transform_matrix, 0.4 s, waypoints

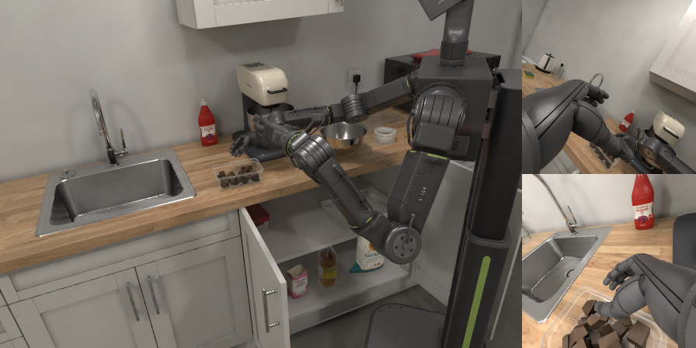R 762 -30 1006, 42 71 -56, 78 -60 -17, 28, tips 13 19 104, 18 59 105, 3 60 105, -10 60 102, -23 62 92. L 459 259 1244, 29 -94 -17, -94 -24 -26, 81, tips 13 10 103, 18 -89 104, 3 -89 105, -11 -90 102, -24 -88 86. Camera 99 1156 1595, 38 -81 -45, -92 -39 -7
right matrix: 0.460 0.780 0.424 0.762 0.365 -0.602 0.710 -0.030 0.809 -0.172 -0.562 1.006; gripper: 0.028; thumb: 0.013 0.019 0.104; index: 0.018 0.059 0.105; middle: 0.003 0.060 0.105; ring: -0.010 0.060 0.102; little: -0.023 0.062 0.092
left matrix: -0.205 -0.935 0.288 0.459 -0.238 -0.237 -0.942 0.259 0.949 -0.262 -0.174 1.244; gripper: 0.081; thumb: 0.013 0.010 0.103; index: 0.018 -0.089 0.104; middle: 0.003 -0.089 0.105; ring: -0.011 -0.090 0.102; little: -0.024 -0.088 0.086

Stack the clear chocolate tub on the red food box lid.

right matrix: 0.459 0.778 0.429 0.766 0.358 -0.604 0.712 -0.029 0.813 -0.173 -0.556 0.949; index: 0.018 0.058 0.105; ring: -0.010 0.061 0.102
left matrix: -0.207 -0.935 0.287 0.458 -0.239 -0.236 -0.942 0.259 0.949 -0.263 -0.175 1.244
